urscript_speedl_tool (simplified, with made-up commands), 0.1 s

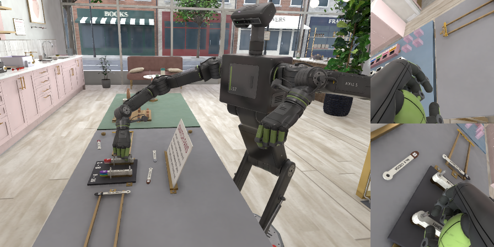R -258 530 1037, -1 100 0, 16 0 -99, 8, tips 17 30 107, 18 63 108, 6 43 74, -10 40 66, -21 40 59. L 248 294 657, 0 100 -1, 88 1 47, 8, tips 17 -30 107, 18 -64 108, 7 -43 74, -10 -40 66, -22 -39 60. Base. Camera 561, 1 32 95, 100 -2 0

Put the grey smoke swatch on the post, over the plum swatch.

right: speedl(in_tool([0.009, 0.001, -0.053, 0.00, 0.00, 0.00]), a=5)
right: rq_move(234)
right: set_thumb([0.000, 0.000, 0.000])
right: set_index([0.000, 0.000, 0.000])
right: set_middle([0.000, 0.000, 0.000])
right: set_ring([0.000, 0.000, 0.000])
right: set_little([0.000, 0.000, 0.000])
left: speedl(in_tool([0.000, 0.000, 0.000, 0.00, 0.00, 0.00]), a=5)
left: rq_move(233)
left: set_thumb([0.000, 0.000, 0.000])
left: set_index([0.000, 0.000, 0.000])
left: set_middle([0.000, 0.000, 0.000])
left: set_ring([0.000, 0.000, 0.000])
left: set_little([0.000, 0.000, 0.000])
set_base([0.000, 0.000, 0.00])
